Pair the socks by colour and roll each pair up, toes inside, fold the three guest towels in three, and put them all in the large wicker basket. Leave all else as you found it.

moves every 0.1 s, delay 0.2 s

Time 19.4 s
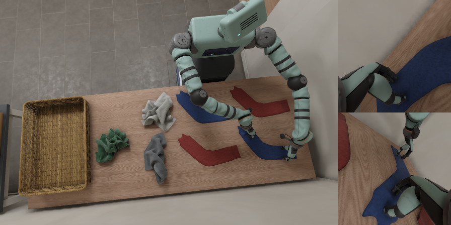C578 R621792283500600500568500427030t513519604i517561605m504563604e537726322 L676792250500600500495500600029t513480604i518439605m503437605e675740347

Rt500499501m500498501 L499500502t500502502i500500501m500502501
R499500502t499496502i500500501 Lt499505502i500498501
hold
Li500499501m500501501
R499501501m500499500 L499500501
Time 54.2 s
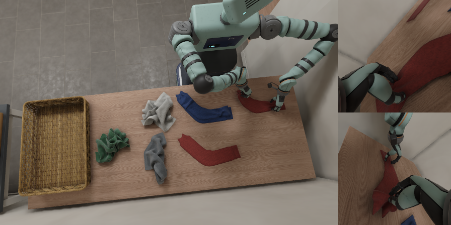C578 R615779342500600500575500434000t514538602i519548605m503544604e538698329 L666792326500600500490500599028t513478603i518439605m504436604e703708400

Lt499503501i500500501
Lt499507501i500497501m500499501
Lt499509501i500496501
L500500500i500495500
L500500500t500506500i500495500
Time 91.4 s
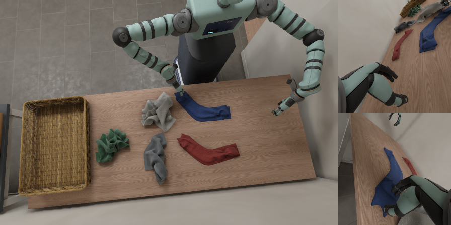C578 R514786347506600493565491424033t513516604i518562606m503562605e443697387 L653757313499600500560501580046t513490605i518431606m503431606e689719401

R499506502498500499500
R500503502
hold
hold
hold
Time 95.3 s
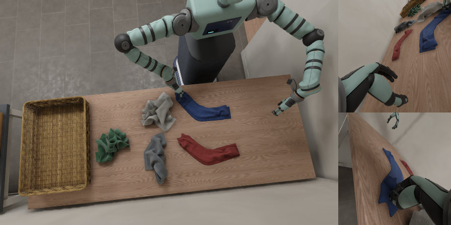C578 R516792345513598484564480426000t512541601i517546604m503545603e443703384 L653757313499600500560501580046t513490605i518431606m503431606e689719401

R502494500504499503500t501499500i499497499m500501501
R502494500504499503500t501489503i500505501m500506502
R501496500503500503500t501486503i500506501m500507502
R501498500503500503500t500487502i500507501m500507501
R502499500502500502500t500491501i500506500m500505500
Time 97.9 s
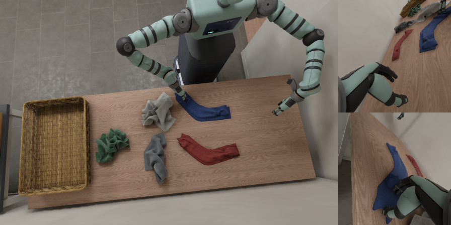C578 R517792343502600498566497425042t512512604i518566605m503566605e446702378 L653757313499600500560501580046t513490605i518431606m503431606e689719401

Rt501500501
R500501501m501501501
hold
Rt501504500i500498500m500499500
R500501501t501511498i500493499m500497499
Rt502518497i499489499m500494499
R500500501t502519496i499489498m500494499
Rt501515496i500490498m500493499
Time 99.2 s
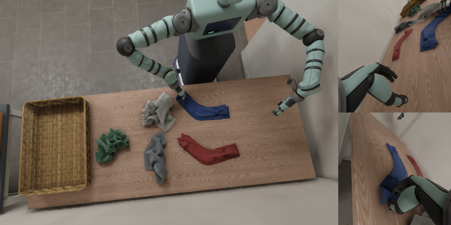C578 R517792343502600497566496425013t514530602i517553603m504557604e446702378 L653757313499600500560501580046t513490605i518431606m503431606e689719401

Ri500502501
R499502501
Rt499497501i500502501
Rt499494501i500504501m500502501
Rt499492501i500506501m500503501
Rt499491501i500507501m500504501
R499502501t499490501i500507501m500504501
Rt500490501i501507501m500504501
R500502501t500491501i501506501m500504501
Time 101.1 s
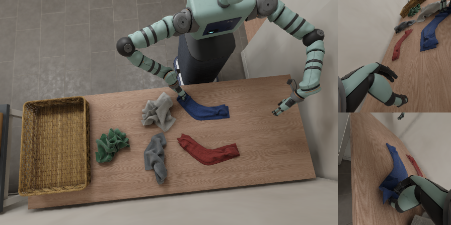C578 R517792343502600497566496425003t514536600i517551603m503554603e446702378 L653757313499600500560501580046t513490605i518431606m503431606e689719401

R499502501t499495502i501501501
Rt499495502i501502501
Ri500503501m500501501
Rt500497501
Rt500495501i500504501
Rt500497501m500502501
Rt500501500i500501501m500501501
Rt501507498i500498499m500499500
Rt501512497i500494499m500497500
Rt501514495i500492498m500496499
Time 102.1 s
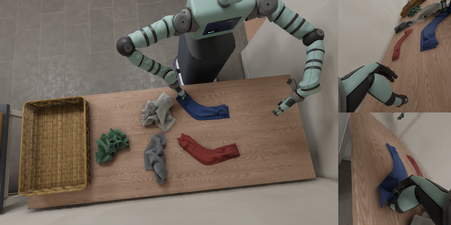C578 R517792343502600497566496425008t513531603i517551604m504554604e446702378 L653757313499600500560501580046t513490605i518431606m503431606e689719401

Rm500496499
Rt501512495i500492497m500496499
R499502502
Ri499491497m500496499
Rt501512495
hold
Ri500491497
Rt502513494m500496499
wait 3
R499499501503501502500
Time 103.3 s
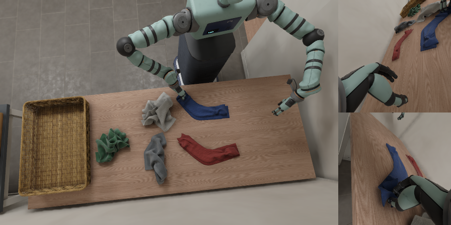C578 R518792343502600497566496425001t514536602i517549604m503550604e446702378 L653757313499600500560501580046t513490605i518431606m503431606e689719401

R500496500505501504500
R502493498506500506500i499490497
R503490497508500507500
R503489497510500508500t501514494
R504490497510500508500i500490496m501496499
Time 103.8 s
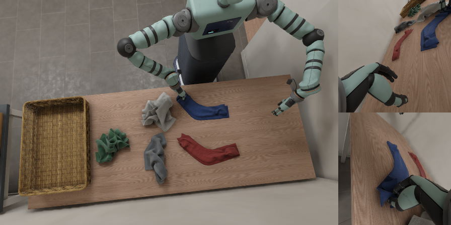C578 R518790342494600507565509425001t513535602i517549604m503549604e449699375 L653757313500600500560500580046t513490605i518431606m503431606e689719401

R505492496510500508500
R505493495510500509500
R506494494510500509500i500490496
R507494494511501509500
R507496494511501509500
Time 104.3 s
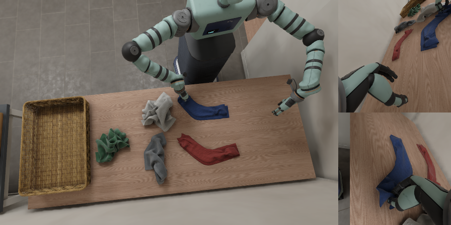C578 R520786340478594525562533429001t514535603i517548604m504549604e457694366 L653757313500600500560500580046t513490605i518431606m503431606e689718401

R507497494510500509500
R506498494510500509500e529495479
R506499494510500509500
R506500494510500509500
R506501494510500508500
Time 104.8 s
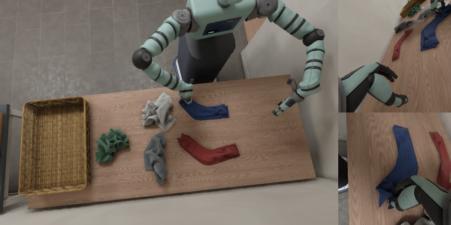C578 R523785336463582543553557438001t514535603i518548604m504549604e471691355 L653757313499600500560501580046t513490605i518431606m503431606e689718401

R506501494510500508500
R505502494510500509500
R505502495510500509500
R505503496510500508500
R504504496510500508500
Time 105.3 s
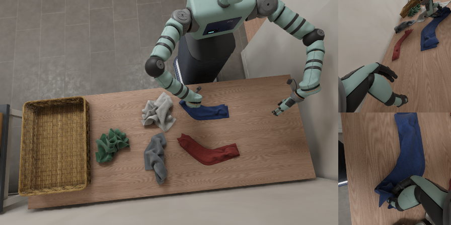C578 R526786333450564558542577451001t514535603i518548604m504549604e486694346 L653757313499600500560500580046t513490605i518431606m503431606e689718401

R503505496509500508500t501515493
R502505497507500507500
R501504498505500505500
Ri499490496
R499501501501499501500t501516493
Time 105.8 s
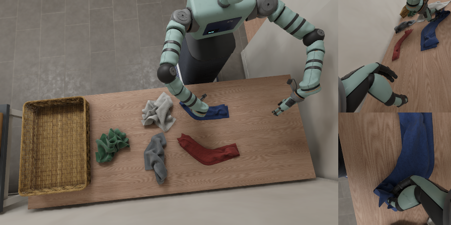C578 R528788331443547567531588464000t514534603i518548604m504546603e498700342 L653757313499600500560501580046t513490605i518431606m503431606e689718401

hold
R499500500m500499499
hold
R499500501
hold
R499499501499501499500
R499498500498501498500t501511496i500493498m499500500
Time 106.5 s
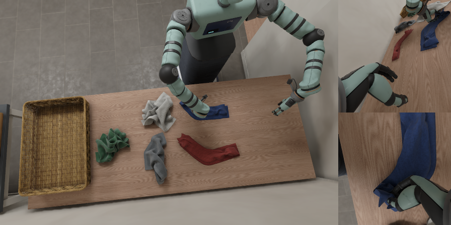C578 R528788331442546567530589465000t514534603i517548604m504546603e499700342 L653757313499600500560501580046t513490605i518431606m503431606e689718401

R500497500498500498500t499500500i500499500m499504502
R500496500497500498500t499493501i500504501m500506502
R500496499496500497500t499492501
R501496498497500497500t499490501i500506501m500507501
R502496498497500497500t500495500i500503500m500506501
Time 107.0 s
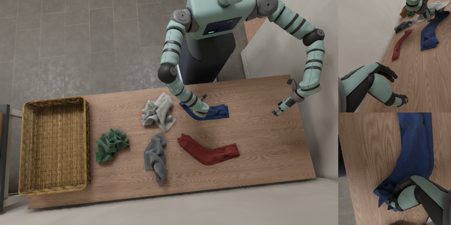C578 R528787331444551566533586462005t513531604i517550605m503549604e496698343 L653757313499600500560501580046t513490605i518431606m503431606e689718401

R504496496496500496500t500498500m500506501
R506496493495500496500i500501500
R506496493494500496500
R504495495494500495500t500499500i500501500m500501500
R503493497494500494500i500501500m500499500
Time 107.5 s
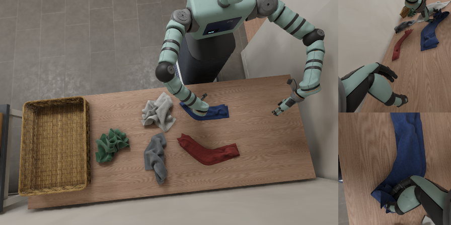C578 R531786327448559561539581455017t513525604i518554605m504556606e494697343 L653757313499600500560501580046t513490605i518431606m503431606e689718401

R503491497493500494500t500498500i500502500
R502488498493500494500
R501487500493500494500
R500489500494500495500
R500491500495500496500
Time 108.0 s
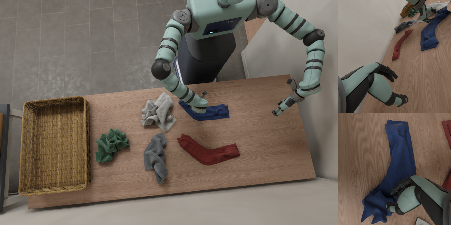C578 R533782325455572553547570446020t513523604i518556605m504556606e487693346 L653757313499600500560501580046t513490605i518431606m503431606e689718401

R500494501
hold
hold
hold
R499499501
hold
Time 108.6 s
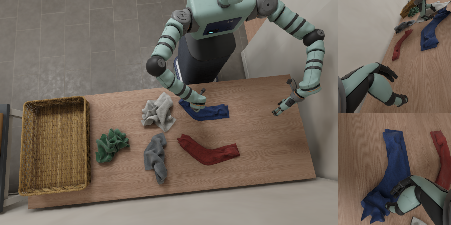C578 R533779325458577549550564442020t512523604i518556605m504556606e485691348 L653757313499600500560501580046t513490605i518431606m503431606e689718401

hold
R497496504498500498500t500499500i500501500m500501499
R494493507495500496500t500497500i500502500m500503499e488492507
R491491510492500493500m500503500
R489490513490500492500t500497500i500503500m500503500
R488490514490500491500
R488492515490500491500t500497500i500503500m500502500
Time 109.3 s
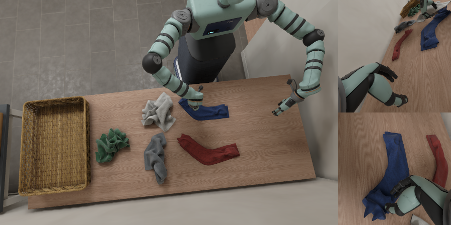C578 R531777327464584541555554436025t512521604i518558605m504558605e475687354 L653757313499600500560501580046t513490605i518431606m503431606e689718401

R488494515490500491500
R488496515490500491500t500497500i500502500m500503500
R488497515489500491500
R487497516489500491500t501498500i500502500m500503500
R486499517490500491500i500502500
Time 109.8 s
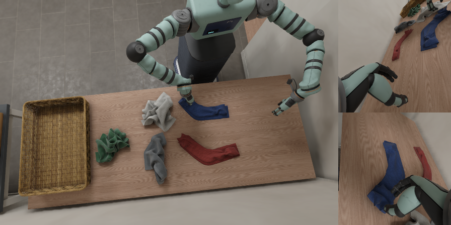C578 R524774335480595523562530428031t512517604i518561605m504561605e457688368 L653757313499600500560501580046t513490605i518431606m503431606e689719401

R486501517489500490500t500497500i500503500m500502500
R484504519488500490500
R483506520488501490500i500502500m500502500
R484508518488500491500e488500529
R486510516489500492500e494498519
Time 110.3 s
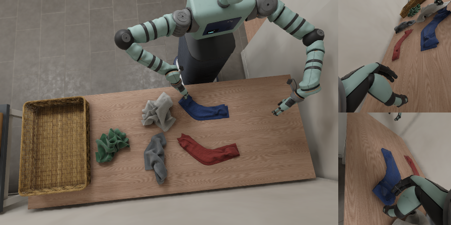C578 R517776343499600501565501424037t513514604i518564605m504564605e444692388 L653757313499600500560501580046t513490605i518431606m503431606e689719401

R491511512492500493500 L500499501
R495512507494499495500
R498515504496499497500
R499517502496499497500
R500515501
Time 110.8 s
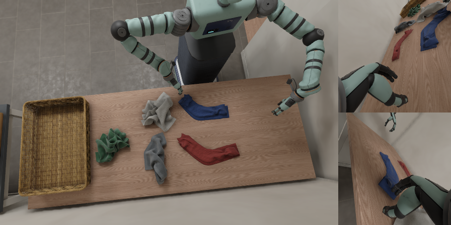C578 R512783349513598486564481425039t512514604i518565605m504565605e442693391 L653757313499600500560501580046t513490605i518431606m503431606e689718401

R500512501498500498500
R501506501
R503500499
R506497494
R508497491e503505492
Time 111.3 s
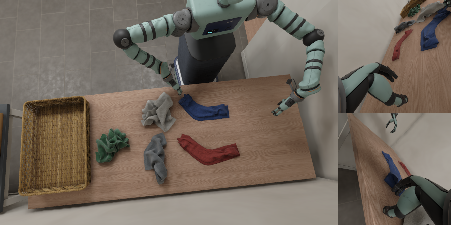C578 R512789349516597482563476426039t512514604i518565605m504565605e444696385 L653757313500600500560500580046t513490605i518431606m503431606e689718401

R510496489e503506492
R510496489
R509497490
R508498491
R508499492
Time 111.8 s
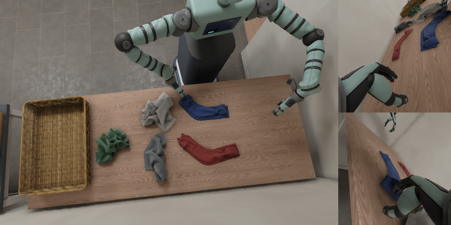C578 R517788344516597482563476426039t512514604i518565605m504565605e446698380 L653757313499600500560500580046t513490605i518431606m503431606e689718401

R508499493
R507500493
R506500493500500501500
R507501493
R507501493
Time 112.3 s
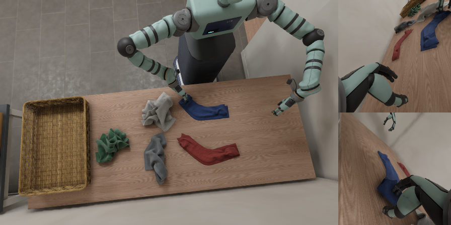C578 R521789339516597482563476426039t512514604i518565605m504565605e449699374 L653757313499600500560500580046t513490605i518431606m503431606e689718401

R505501495501500500500
R503500497
hold
R500499501
R500499501
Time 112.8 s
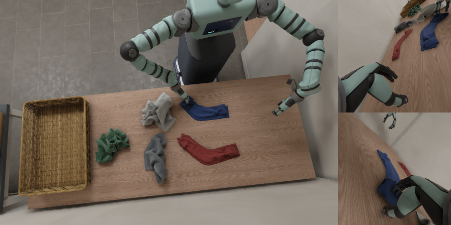C578 R524790335515597483564477426039t512514604i518565605m504565605e452700371 L653757313499600500560501580046t513490605i518431606m503431606e689718401

hold
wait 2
R501499499501500501500
R503499497501500502500
R505499495501500502500
R506499494502500502500
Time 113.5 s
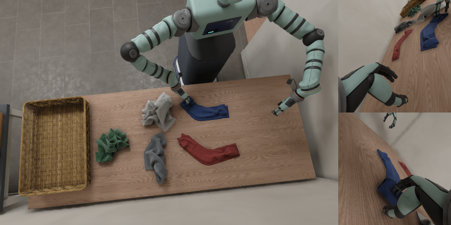C578 R524790335514598484564479426039t512514604i518565605m504565605e453699369 L653757313499600500560501580046t513490605i518431606m503431606e689718401

R505499495502500502500
R504499497
R503499498i500499500m500499500
R502498499499500499500t500503500i500497500m500497500
R501499499498500499500i500498500m500499500
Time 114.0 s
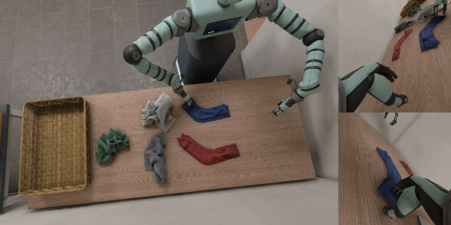C578 R527791332511598487564482426038t512514604i518565605m504565605e456699366 L653757313499600500560501580046t513490605i518431606m503431606e689718401

R500499500498500499500t501508500i500496500m500498500
R501499500498500499500t500503500m500496500
R501499499498500498500t500502500m500499500
Ri500498500m500499500
R501499500t500503500i500496500m500496500
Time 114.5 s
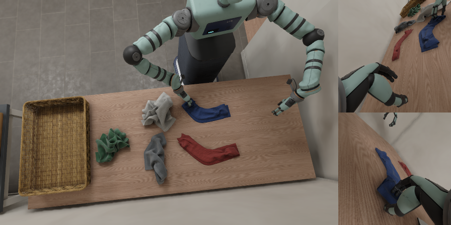C578 R528791331514598483564478426029t513519604i518560605m504561605e455700366 L653757313499600500560501580046t513490605i518431606m503431606e689718401

Ri500496500
R501498499t500503500i500495500m500496500
R502498499t500503500m500496500
R502499499501500501500t500503500i500496500m500496500
R501499499t500503500m500496500
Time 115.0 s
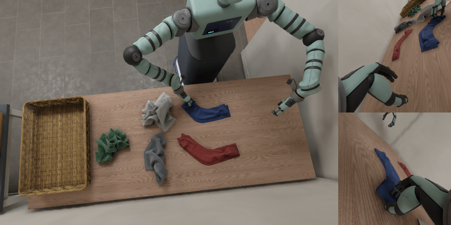C578 R528790330514598483564478426021t513522604i518555605m504556605e456701366 L653757313499600500560501580046t513490605i518431606m503431606e689718401

R501498500t500503500i500496500m500496500
R501498500501500501500t500504500m500496500
R502498499503500502500i500496500m500496500
R502499498504500503500t500504500
R502498498504500504500t499504500i500497500m500496500
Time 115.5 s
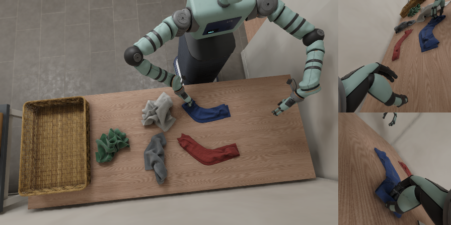C578 R529790330512598486564482426011t513527604i518550605m504551605e457699364 L653757313499600500560501580046t513490605i518431606m503431606e689718401

R502498499505500505500t499504500e511492491
R502498499506500505500t500502500m499500500
R501498499505500505500t501507498i500495498m500498499e510492493
R501497499504500504500t501512496i499491497m500496499
Rt501512496i499491497m500496499
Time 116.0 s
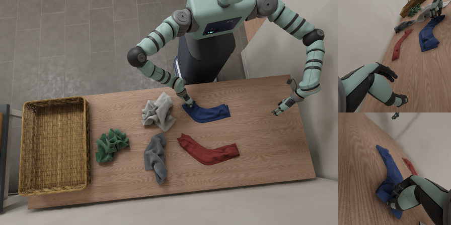C578 R530790329503600495565494425003t513531604i518546605m503547605e462695360 L653757313499600500560501580046t513490605i518431606m503431606e689718401

hold
Rt501511496i500492497m500498499
Ri500491497
Rm501498499
Rt501512496
Rm500498499
hold
Rm500497499
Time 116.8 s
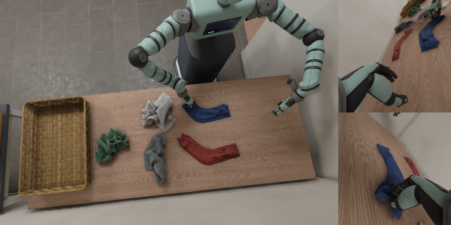C578 R530790328502600497565497424000t513533604i518544605m504544604e464693360 L653757313499600500560501580046t513490605i518431606m503431606e689718401

R500496501501500501500i499491496
R500493500e502498500
R501491499503501502500e504494499
R502489498505500503500e510486496
R504488497505500505500e516483493
R504489497506500506500
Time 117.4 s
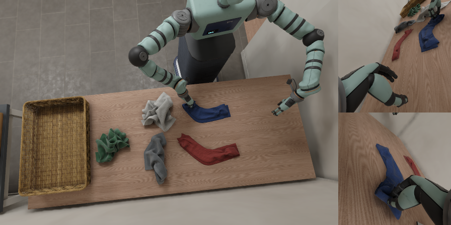C578 R530786328499600502565502424000t513533604i517544605m504544604e465689360 L653757313499600500560501580046t513490605i518431606m503431606e689718401

R505490496507499506500e527477490
R506490494508498507500e535473489
R507491493509498508500e546470488
R507491491509498509500e546477489
R507494491509498509500e536488491
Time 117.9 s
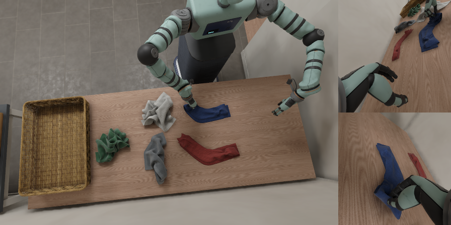C578 R533782325486598516565521428000t513533604i517544605m504543604e482676355 L653757313500600500560500580046t513490605i518431606m503431606e689718401

R508497493509497509500e523503490
R508499494510497509500e510515489
R508500495510497509500e506521488
R507501495510498509500e507522488
R507502494509498509500e511522488
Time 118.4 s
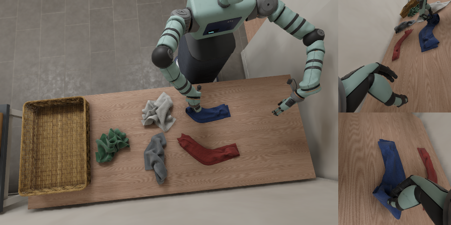C578 R537780321468589531563545437000t513533604i517544605m504543604e493678350 L653757313499600500560501580046t513490605i518431606m503431606e689718401

R508502495509497509500e515521488
R507503495509497509500e518522489
R507503495508498509500e517523490
R506505496507498509500e518524491
R505508496507498508500
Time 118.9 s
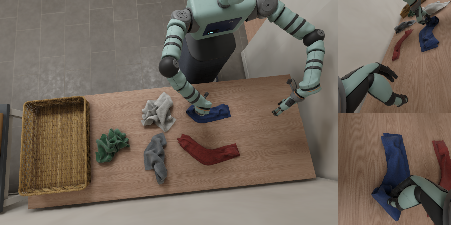C578 R541782317451575544556566450000t513533604i517544605m504543604e501689344 L653757313499600500560501580046t513490605i518431606m503431606e689718401

R505509496507498508500
R504508497506499507500e519523495
R502505498504499505500e511520497
R500502500
R499500501
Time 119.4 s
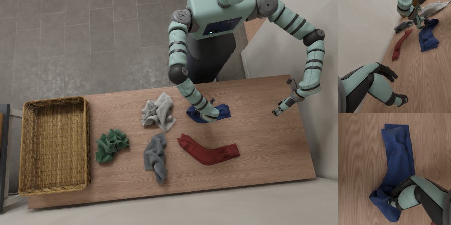C578 R543786315440562551547579460000t513533604i517544605m504543604e510700341 L653757313499600500560501580046t513490605i518431606m503431606e689718401

hold
hold
hold
R501499500500499500500
R502499500500498500500
R503500500500497500500
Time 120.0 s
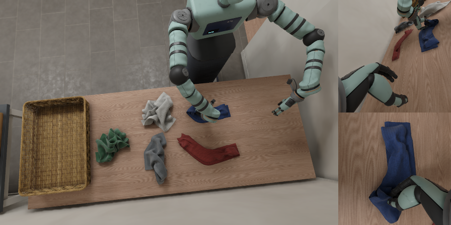C578 R543787315440561551547579460000t513533604i517544605m504543604e511701341 L653757313499600500560501580046t513490605i518431606m503431606e689718401

R504501499499496500500
R504501498499495500500
R504500499500495500500
R504500500500496500500
R502500500
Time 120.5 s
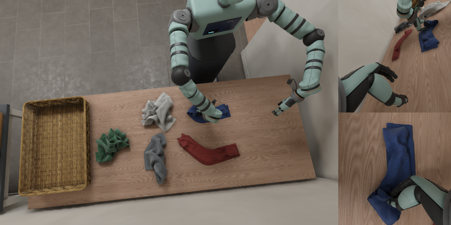C578 R546787314436561546550579464000t513533604i517544605m504543604e514702341 L653757313499600500560501580046t513490605i518431606m503431606e689718401

R500499500500499499500
hold
R499499501
hold
hold
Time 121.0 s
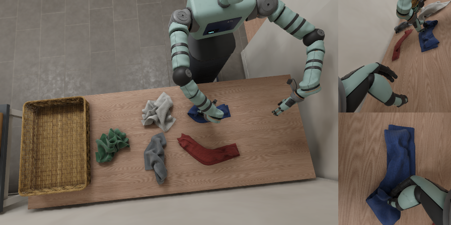C578 R547788313435562544551579465000t513533604i517544605m504543604e514703341 L653757313499600500560501580046t513490605i518431606m503431606e689718401

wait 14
Rt501507497i500496498m500501500
R500498501499500500500t500499500i500502500m500505501
R500497501t500497500i500504500m500505501
R499496501499500499500t500493500i500508500m500508501
R500496500499500498500t500495501i500505500m500504501
R501496500499500498500t500494500i500506500m500505500
R503495499498500497500t500497500
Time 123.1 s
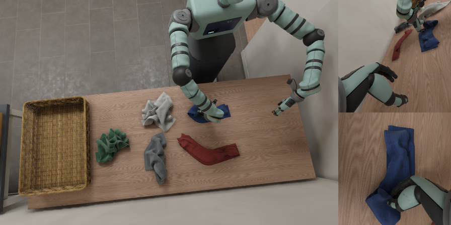C578 R547787313436563543552578464008t512529604i518549605m504550605e514702341 L653757313499600500560501580046t513490605i518431606m503431606e689718401

R506492496497499496500t500497500i500503500m500503500
R509491495496499495500t500498500i500503500m500503500
R507491497496499494500t500497500m500503500
R503490499496499493500t500497500i500503500m500503500
R500489500495499492500t500497500i500503500m500503500
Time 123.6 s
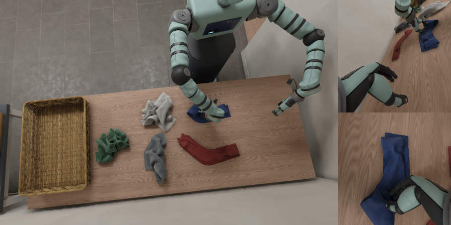C578 R551784311440570539558572461017t512524604i518554605m504554605e512700341 L653757313499600500560501580046t513490605i518431606m503431606e689718401

R498490501494499492500t500497500i500503500m500503500
R497490502494499491500t501497500i500503500m500503500
R497489503494499490500t501497500i500503500m500503500
R496488503493499489500t500496500i500503500m500503500
R494488504493499488500t500497500i500503500
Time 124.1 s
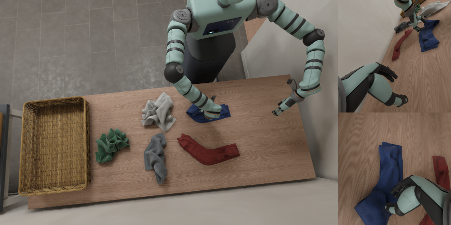C578 R551780311451582530569557456026t513520604i518559605m504559605e500694343 L653757313499600500560501580046t513490605i518431606m503431606e689718401

R493488505492499487500t500495500i500504500m500504500
R493489505492499487500t500497500m500503500
R493491505494500489500t500496500i500503500m500504500e478496509
R495493504495500491500e482498508
R497495502
